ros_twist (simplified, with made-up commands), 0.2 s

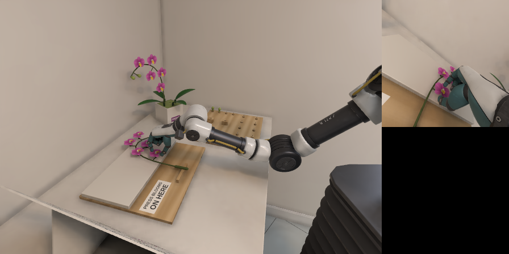R 656 -381 860, 24 -7 -97, 92 -29 25, 15, tips 15 26 124, 15 68 125, 7 43 73, -10 41 64, -22 39 59. Base. Camera 534 320 1333, -1 -89 -46, -100 0 2

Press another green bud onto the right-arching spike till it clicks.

twist: {linear: {x: -0.011, y: 0.002, z: 0.057}, angular: {x: 0.00, y: 0.00, z: 0.00}}
gripper: {position: 0.013}
thumb: {thumb_x: 0.000, thumb_y: 0.000, thumb_z: 0.000}
index: {index_x: 0.001, index_y: -0.005, index_z: 0.000}
middle: {middle_x: -0.005, middle_y: 0.003, middle_z: 0.009}
ring: {ring_x: 0.000, ring_y: -0.001, ring_z: 0.007}
little: {little_x: 0.000, little_y: 0.000, little_z: 0.000}
cmd_vel: {linear: {x: 0.000, y: 0.000}, angular: {z: 0.00}}
